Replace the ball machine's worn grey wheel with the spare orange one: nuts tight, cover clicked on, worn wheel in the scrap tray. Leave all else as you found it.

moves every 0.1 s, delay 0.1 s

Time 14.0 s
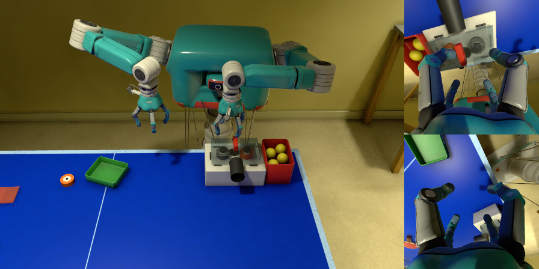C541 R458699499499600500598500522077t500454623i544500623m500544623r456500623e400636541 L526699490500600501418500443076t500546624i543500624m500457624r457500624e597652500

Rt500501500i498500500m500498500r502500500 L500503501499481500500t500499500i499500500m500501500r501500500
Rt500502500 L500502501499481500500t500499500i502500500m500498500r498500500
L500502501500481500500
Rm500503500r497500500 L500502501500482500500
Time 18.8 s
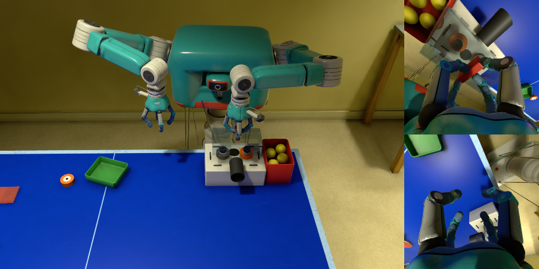C541 R465700498499600500597500523049t500469623i531500623m500532623r468500623e404634538 L533698485500600500500500400049t500528621i513500616m500466622r490500615e603648502

R550502491t500503500i497500500m500497500r503500500 L539498467t500465478i475499481r524499478
R552502491t500509497i487500496m500488496r512500496 L540500467
R550502491t500518492i476500488m500476488r524500488 L539499468
R551502491t500497501i504500501m500503501r496500501e546499480 L539499467i475499481m499550462r524499477
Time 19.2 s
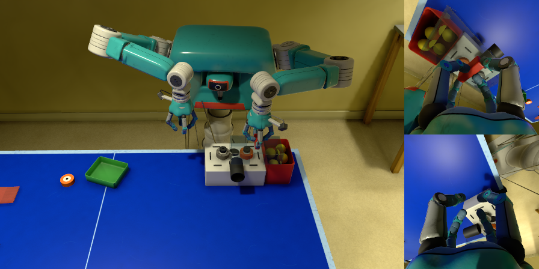C541 R489702493499600501597501523018t500483619i514500619m500515618r485500618e425634523 L551697469499600500500500400049t500528622i513500616m500466622r490500615e615650504

R551502490 L539499467
R550502491m500516507r484500507 L539499468
R548505492 L539500467i475499481m499550462r524499476
R544508492i503500501 L537503468
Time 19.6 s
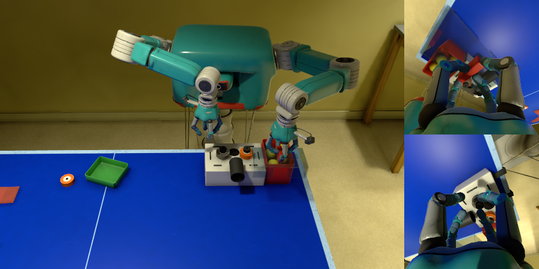C541 R511704489499600501597501523037t500474623i525500622m500525623r475500623e446635516 L568698454499600500500500400049t500528622i513500616m500466622r490500615e619653505

R531513495 L531516474i475499481m499550462r525499476
R517514498 L522531482i475499482m499550462r525499476
R506509499 L511542491i475499481m499550462r525499475
L503547497i475499481m499550462r525499475
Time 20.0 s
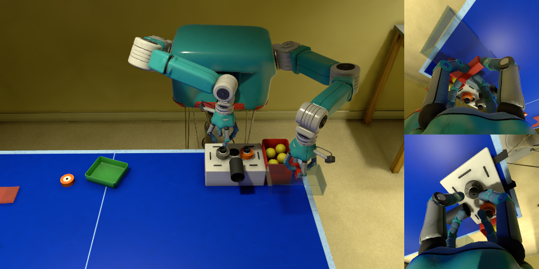C541 R520709487499600501597501523039t500474623i526500623m500526623r474500623e455639513 L578710445499600500500500400049t500528622i513500616m500466622r490500615e621660504

L500547501i475498481m498550462r525499475
L500545502i475498481m498550462r525499474
R500498501 L500534501i475498481m498550462r525499474
L500523501i475498482m498550462r525499474
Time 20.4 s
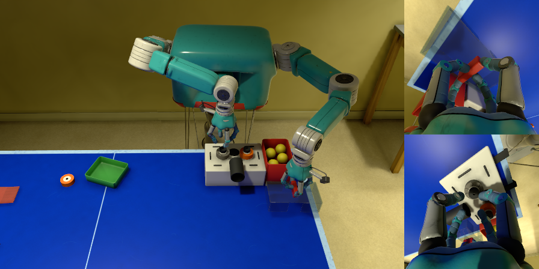C541 R520709487499600500597501523039t500474623i526500623m500526623r474500623e455640513 L578730445499600500500500400049t500528621i513500616m500466622r490500615e622669503

L499511501t500466479i475498482m498550462r525499474
Li475498482m498550462r525499474
Li475498482m498551462r525498474
Li475498482m498551462r525498473
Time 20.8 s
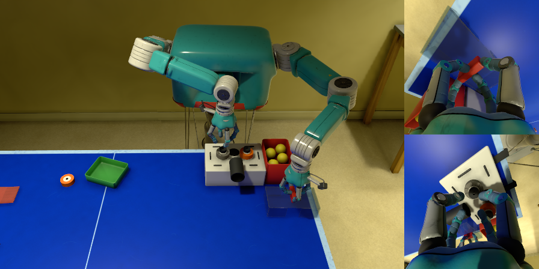C541 R520709487499600500597501523039t500474623i526500623m500526623r474500623e455639513 L578733445499600500500500400049t500528622i513500616m500466622r490500615e622671503

Li475498482m498551462r526498473
Li475498482m498551462r526498473
Li475498482m498551462r526498472
Li475498482m498551462r526498472
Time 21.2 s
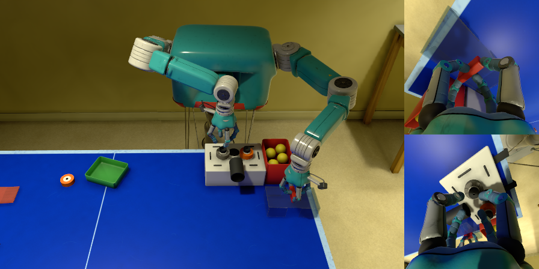C541 R520709487499600500597501523039t500474623i526500623m500526623r474500623e455639513 L578733445499600500500500400049t500528622i514500616m500466622r490500615e622671503

L500497500i476498482m498551461r526498471
Li476498482m498551461r526498471
L500498501i476498482m498551461r526498471
Li476498483m498551462r526498471
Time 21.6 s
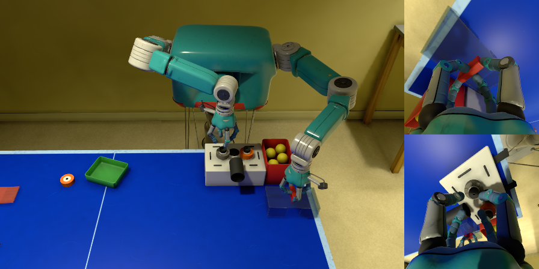C541 R520709487499600500597501523039t500474623i526500623m500526623r474500623e455639513 L578733445499600500500500400049t500528622i514500616m500466622r490500615e622671503

R501505502500503500500 Li476498483m498551462r526498471
R501517504500509500500 Lt500466480i476498483m498551462r526498471
R501525505500513500500 Li476498483m498551462r526498470
R501526504500514500500 Li476498483m497551461r526498470
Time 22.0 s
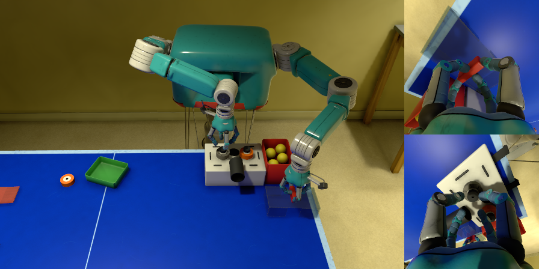C541 R521714487499600501599501515039t500474623i526500623m500526623r474500623e456641513 L578733445499600500500500400049t500528622i514500617m500466622r490500615e622671503

R501519502500511499500t500508500i492500500m500491500r509500500 Li476498483m497551461r526498469
R500510501t500512500i488500500m500488500r512500500 Li476498483m497551461r527498469
R500502501499501500500t500512500i488500500m500488500r512500500 Li476498483m497551461r527498469
Rt500505498i492500497m500492496r508500496 Li476497483m497551461r527498469
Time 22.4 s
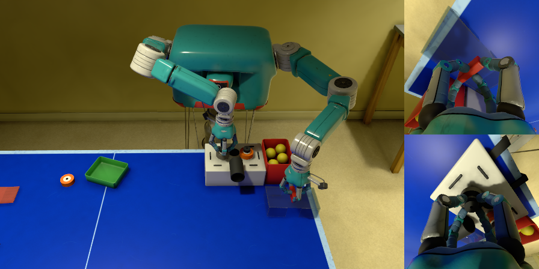C541 R521722488500600500600500502023t500482624i519500624m500519624r482500624e457644512 L578733445499600500500500400049t500528622i514500617m500466622r490500615e622671503

Rt500518488i474500482m500472481r527500481 Lt500467480i476497483m497551461r527498468
Rt500530476i461500464m500460462r540500462 Li476497483m497551461r527498468
Rt500533472i458500458m500457456r543500456 Li476497484m497551462r527498468
R500498501500488500500t500533471i458500456m500457455r543500455 Li477497484m497551462r527498468
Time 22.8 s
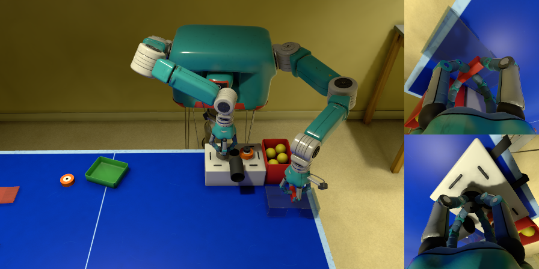C541 R521722488500600500600500502020t500483622i517500622m500516622r484500622e457644512 L578733445499600500500500400049t500528622i514500617m500466622r490500615e622671503

R500497502500466500500i457500456r542500456 Li476497484m497551461r527498468
R500497501500451500500 Lt500467481i476497484m497551461r527498467
R500497501500446501500t500532473i458500457 Li476497484m497551461r527498467
R500497501500445501500 Li476497484m497551462r527498467
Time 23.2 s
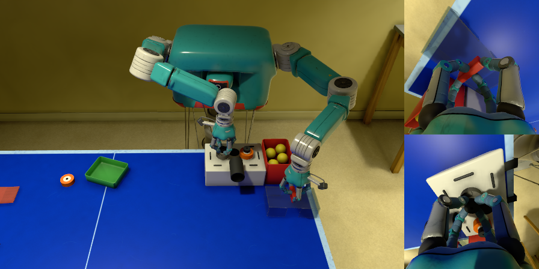C541 R521722488499600500579500561019t500484621i516500621m500516622r484500622e455648510 L578733445499600500500500400049t500528622i514500617m500466622r490500615e622671503

R500497501500445500500 Li476497483m497551461r527498466
R500497501499445500500 Li476497483m497551461r527498466
R500497501499445500500 Li477497484m497551461r527498466
R500497501500444500500 Li477497484m497551461r527498466
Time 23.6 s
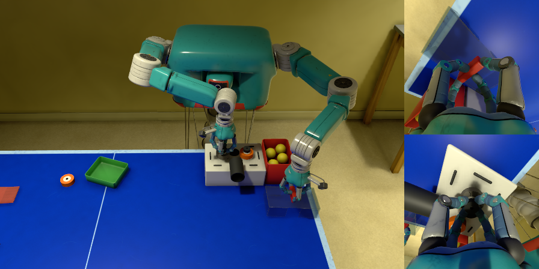C541 R521722488500600500509500600019t500484621i516500622m500516622r484500622e453652509 L578733445499600500500500400049t500528622i514500617m500466622r490500614e622671503

R500497501500445500500t500530475i459500461m500458459r541500460 Li477497483m497551461r527498465
R500497501499446501500t500526481i464500470m500462468r537500469 Li477497484m497551461r527498465
R500497501499445501500t500524484i467500474m500465472r534500473 Li477497484m497551461r527498465
R500497501500444500500 Li477497484m497551461r527498465
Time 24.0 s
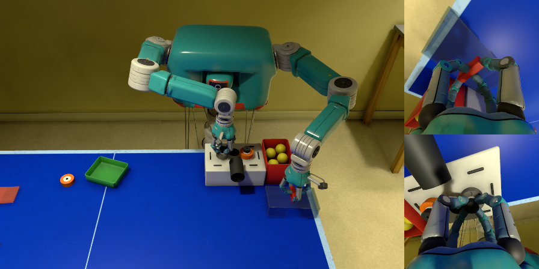C541 R521722488500600500433500574020t500484621i517500622m500516622r484500622e452656508 L578733445499600500500500400049t500528622i514500617m500466622r490500614e622671503

R500497501500445500500i466500474 Li477497484m497551461r527498465
R500497501499446500500 Li477497484m497551461r527498464
R500497501499445500500 Li477497484m497551461r527498464
R500497501500445500500 Li477497484m497551461r527498464
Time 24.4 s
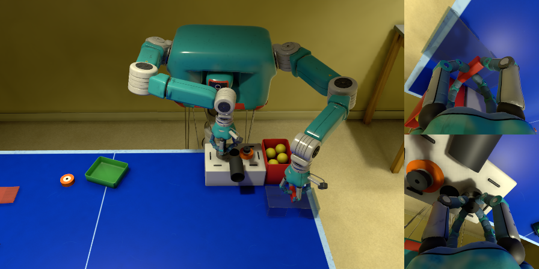C541 R521722488500600500400500502020t500483622i517500622m500516622r484500622e451659507 L578733445499600500500500400049t500528622i514500617m500466622r490500614e622671503

R500497501500445500500 Lt500468482i477497484m497551461r527498464
R500497501500445500500 Li477497484m497551461r527498464
R500497501500444501500 Li477497484m497551461r527498464
R500497501499444501500 Li477497485m497551461r527498465
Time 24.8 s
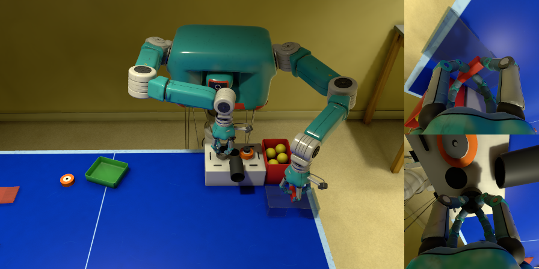C541 R521722488500600501431500428020t500483622i517500622m500516622r484500622e451662507 L578733445499600500500500400049t500528622i514500617m500466622r490500614e622671503

R500497501500445500500 Li477497485m497551461r528498465
R500497501500445500500 Li477497484m497551461r528498464
R500497501500445500500 Li477496484m497551461r528498464
R500497501500445500500 Li477496484m497551461r528498464
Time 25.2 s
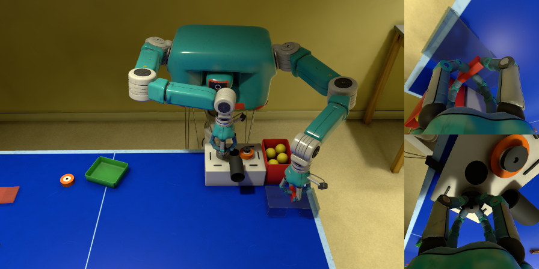C541 R521722488500600500506500400020t500483622i517500622m500516622r484500622e451664507 L578733445499600500500500400049t500528622i514500617m500466622r491500614e622671503

R500497501500445501500 Li477496484m497551460r528498464
R500497501500445501500t500513493i480500489m500480489r520500489 Li477496484m496551461r528498464
R500497501500445500500t500499500i499500500m500499500r501500500 Li477496484m496551461r528498464
R500497501500470500500t500499500i501500500m500501500r499500500 Li477496484m496551461r528498464
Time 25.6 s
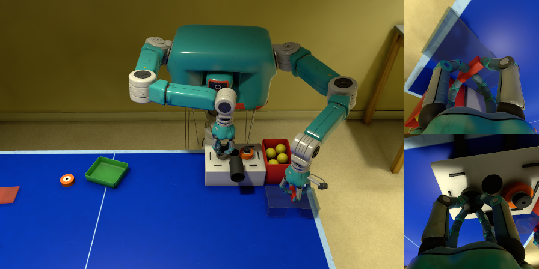C541 R521722488500600501577501437022t500482622i518500622m500517623r483500623e451666506 L578733445499600500500500400049t500528622i514500617m500466622r491500614e622671503

R500498501500514500500t500498500i502500500m500502500r498500500e499494501 Li477496485m496551461r528498464
R500498502500544500500t500497499i502500499m500503499r497500499 Li477496485m496551461r528498464
R500498502500553500500t500495500i505500500m500506500r494500500 Li477496485m496551461r528498464
R500499501500555500500t500495500i506500500m500506500 Lt499468483i477496485m496551461r528498464
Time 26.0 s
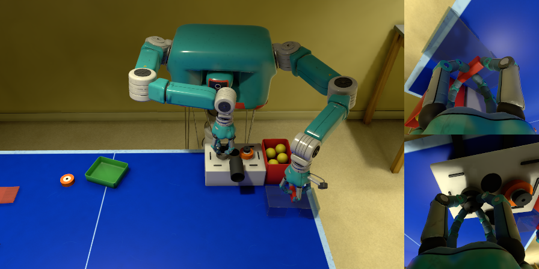C541 R521721488500600501542501409030t500478622i521500622m500521622r479500622e451664507 L578733445499600500500500400049t500528622i514500617m500466622r491500614e621670503

R500499500500555500500t500496501 Li477496485m496551461r528498464
R500499501500555499500r497500500 Li477496485m496551461r528498464
R500499501499555499500t500499501i501500501 Li477496484m496551460r528498464
R500499501500555500500m500501500r499500500 Li477496485m496551460r528498464
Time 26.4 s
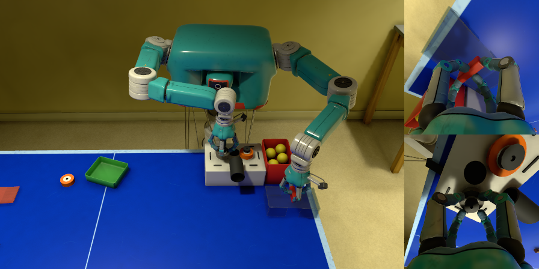C541 R521721488501600501471501404037t500474623i526500623m500525623r475500623e451663507 L578733445499600500500500400049t500529622i514500617m500466622r491500614e621670503

R500498501500555500500 Li478496485m496551461r528498464
R500498501500555500500 Li478496485m496551461r528498464
R500498501500555499500e501493501 Li478496485m496551461r528498464
R500499501500555499500 Li478496485m496551460r528498464
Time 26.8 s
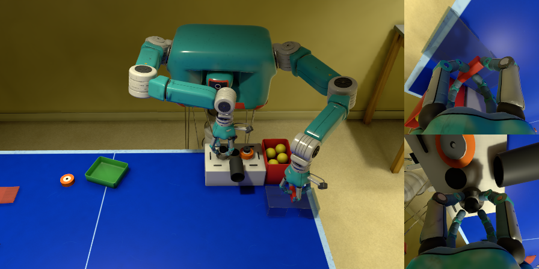C541 R521721488500600500406501465038t500474623i526500623m500526623r474500623e451660507 L578733445499600500500500400049t500529622i514500617m500466622r491500614e621671503

R500499501500555500500 Lt499468483i478496485m496551460r528498464
R500498501500555500500 Lt499468483i478496485m496551461r528498464
R500498501500555500500 Lt499468483i478496485m496551461r528498464
R499498501500555500500 Lt499468483i478496485m496551460r528499464
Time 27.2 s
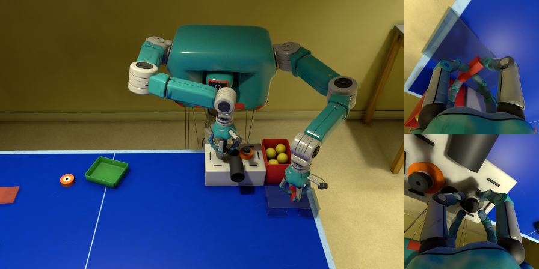C541 R521721488500600500411500545038t500474623i526500623m500526623r474500623e452657508 L578733445499600500500500400049t500529622i514500617m500466622r491500614e622671503

R500498501500555500500e502488503 L500498501t499468483i478496485m496551460r528499464
R500499501499556499500 Lt499468483i478496485m496551460r528499464
R500499501499555500500 Lt499468483i478496485m496551461r528499464
R500498501500555500500 Lt499468483i478496485m496551460r528499463
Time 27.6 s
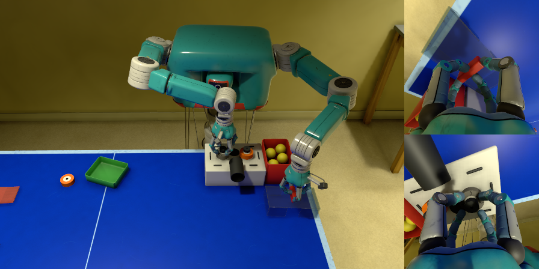C541 R521721488500600499472501596038t500474623i526500623m500526623r474500623e453653509 L578733445499600500500500400049t500529622i514500617m500466622r491500614e622671503

R501498501500555499500 Lt499468483i478496485m496551460r528499463
R501498501500555499500 Lt499468483i478496485m496551460r528499463
R500499501500555500500 Lt499468483i478495485m496551460r528499463
R500499501500555500500 Lt499468483i478495485m496551460r528499463
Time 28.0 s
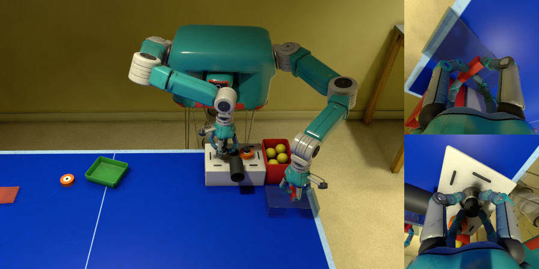C541 R521721488500600500552501586038t500474623i526500623m500526623r474500623e454649510 L578733445499600500500500400049t500529622i514500617m500466622r491500614e622671503

R500499501500555499500 Lt499468483i478495485m496551460r528499463
R500498501500555499500t500505500i494500500m500493501r508500501 Lt499468483i478495485m496551460r528499463
R499498501500555500500m500490501r510500501 Lt499468483i478495485m496551460r528499463
R500498501500542500500t500505500i494500500m500495500r505500500 Lt499468483i478495485m496551460r528499463
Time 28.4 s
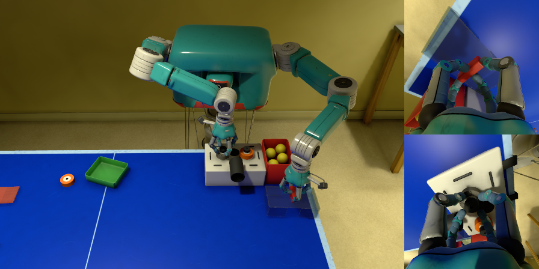C541 R521721488499600500598501521031t500478623i522500624m500522624r479500624e456645511 L578733445499600500500500400049t500529622i514500617m500466622r491500614e622671503

R500498501500521500500t500505500i494500499m500495499r505500499 Lt499468483i478495485m496551460r528499463
R500499501t500503500i497500499m500498499r502500499 Lt499468483i478495485m496551460r528499463
Rt500507496i488500494m500487494r514500494 Lt499468483i478495485m496551460r528499463
Rt500514492i478500487m500476487r525500486 Lt499468483i478495485m496551460r528499463
R500498501500488500500t500518488i472500482m500471481r530500480 Lt499468483i478495485m496551460r528499463
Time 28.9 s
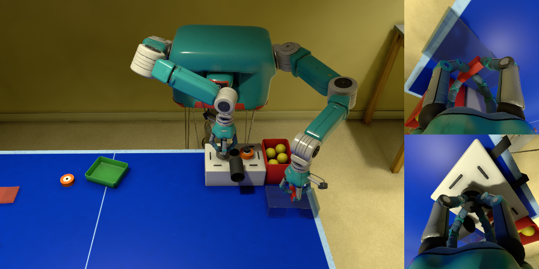C541 R521722488499600500600501502022t500482622i518500622m500517623r483500623e457644511 L578733445499600500500500400049t500529622i514500617m500466622r491500614e622671503

R500498501500466500500t500520487i470500479m500469478r532500477 Lt499468483i478495485m495551460r528499463
R500498501500450500500t500521486i468500477m500467475r534500474 Lt499468483i478495485m495551460r528499463
R500497501500446500500t500523485i466500474m500465473r536500472 Li478495485m495551460r528499463
R500497501500445500500t500524483i464500471m500463470r538500469 Li478495485m495551460r528499463
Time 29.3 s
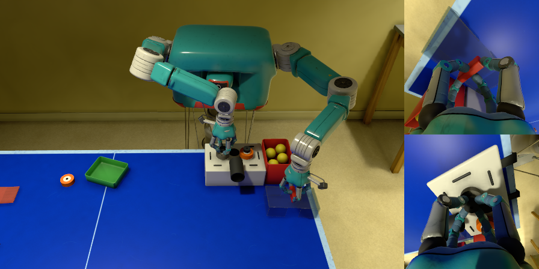C541 R521722488500600500585500553020t500483621i517500622m500516622r484500622e455648510 L578733445499600500500500400049t500529622i514500617m500466622r491500614e622671503

R500497501500445501500t500525483i464500470m500462469r538500468 Li478495485m495551460r528499463
R500497501499445501500t500525482i463500469m500462468r538500467 Li478495485m495551460r528499463
R500497501499445500500i463500470 Li478495485m495551460r528499463
R500497501500445500500 Li478495485m495551460r528499463
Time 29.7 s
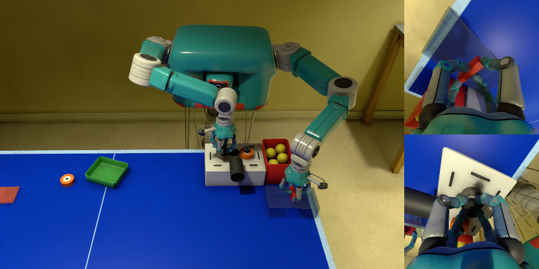C541 R521722488499600500529500596019t500483621i517500622m500516622r484500622e454651509 L578733445499600500500500400049t500529622i514500617m500466622r491500614e622671503

R500497501500445501500 Li478495485m495551460r528499463
R500497501499445501500 Li478495485m495551460r528499463
R500497501499445500500 Li478495485m495551460r528499463
R500497501500445500500 Li478495485m495551460r528499463
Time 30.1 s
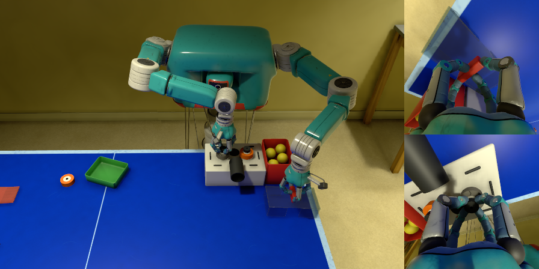C541 R521722488500600499441500581019t500483621i517500622m500516622r484500622e452656508 L578733445499600500500500400049t500529622i514500617m500466622r491500614e622671503

R500497501500445500500 Li478495485m495551460r528499463
R500497501500445500500 Li478495485m495551460r528499463
R500497501500445500500e500504499 Li478495485m495551460r528499463
R500497501499445500500 Li478495485m495551460r528499463
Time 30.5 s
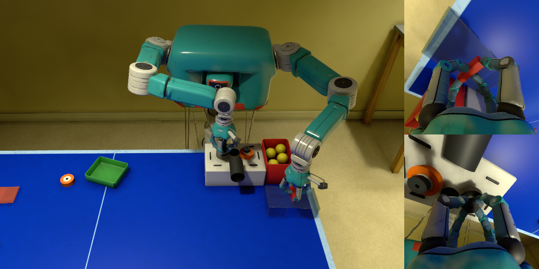C541 R521722488500600500401500512019t500483621i516500622m500516622r484500622e451659507 L578733445499600500500500400049t500529622i514500617m500466622r491500614e622671503

R500497501499445500500i463500469m500462467r539500466 Li478494485m495551460r528499463
R500497501500445500500 Li478494485m495551460r528499463
R500497501500445501500 Li478494485m495551460r528499463
R500497501499445500500 Li478494485m495551460r528499463
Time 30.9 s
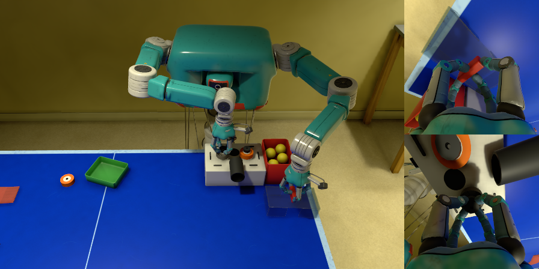C541 R521722488500600501424501435019t500483621i517500622m500516622r484500622e451662507 L578733445499600500500500400049t500529622i514500617m500466622r491500614e622671503

R500497501500445500500 Li479494485m495551460r528499463
R500497501500445500500 Li479494485m495551460r528499463
R500497501500445500500 Li479494485m495551460r528499463
R500497501500444500500 Lt499469483i479494485m495551460r528499462
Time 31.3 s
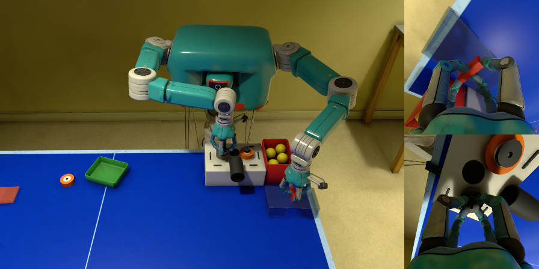C541 R521721488500600501485501401019t500483621i516500622m500516622r484500622e451663507 L578733445499600500500500400049t500529622i514500617m500466622r491500614e622671503

R500497501500445501500 Lt499469483i479494486m495551460r528499463
R500497501499445501500t500514492i478500487m500477486r523500486 Lt499469483i479494486m495551460r528499463
R500497501500445500500t500499500i499500500m500499500r501500500 Li479494486m494551461r528499463
R500497501500470500500t500499500i501500500m500501500r499500500 Li479494485m494551460r528499462
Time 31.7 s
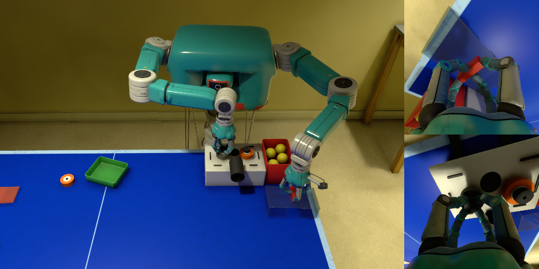C541 R521721488500600500570500429020t500483621i517500622m500516622r483500623e451666506 L578733445499600500500500400049t500529622i514500617m500467622r491500614e622671503

R500498501500513500500t500498500i502500500m500502500r498500500 Li479494486m494551460r528499463
R500498501500544500500t500497499i503500499m500503499r497500499 Li479494486m494551460r528499463
R500498501500554500500t500494500i506500499m500507499r493500499e499493501 Li479494486m494551461r528499463
R500499502500554500500t500493501i506500500m500507500r492500500 Li479494486m494551461r528499463
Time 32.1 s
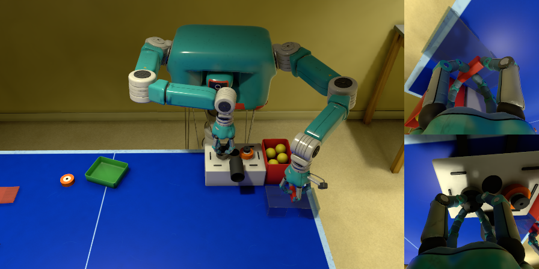C541 R521721488500600500559500419026t500480622i520500622m500519623r480500623e451665506 L578733445499600500500500400049t500529622i514500617m500467622r491500614e622671503

R500499502500554499500t500497502i505500501r495500501 Li479494486m494551460r528499463
R500499501500555499500t500499501 Li479494486m494551460r528499463
R499499501500556500500 Li479494486m494551460r528499463
R500498501500555500500 Li479494486m494551461r528499463
